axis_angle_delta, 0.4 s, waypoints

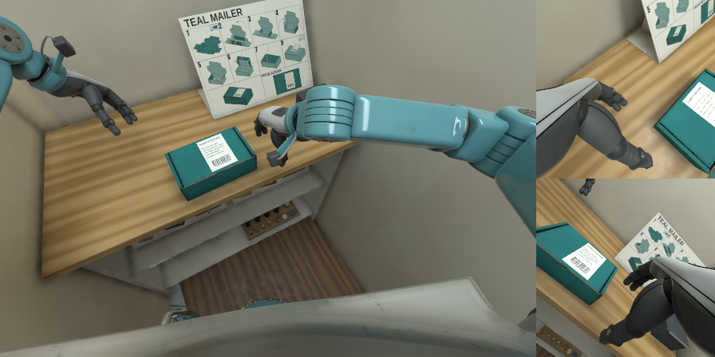R 472 -65 998, 12 5 -99, 92 37 13, 81, tips 15 -1 124, 21 95 125, 4 95 125. L 578 279 1015, -38 -41 -83, -90 -5 44, 87, tips 15 4 124, 21 -98 126, 5 -98 125. Base. Head -8 57. Camera 123 -9 1396, 55 -8 -83, -14 -99 0

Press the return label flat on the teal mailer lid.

right position: 0.1 -1.0 0.5; rotation: 0.48 -0.88 -0.04 0.4; gripper: 8.1; thumb: 0.0 0.0 0.0; index: 0.0 0.0 0.0; middle: 0.0 0.0 0.0
left position: 0.0 0.0 0.0; rotation: 0.97 -0.12 -0.19 0.1; thumb: 0.0 0.0 0.0; index: 0.0 0.0 0.0; middle: 0.0 0.0 0.1
base: 0.0 0.0 0.0
head: 0.2 0.0
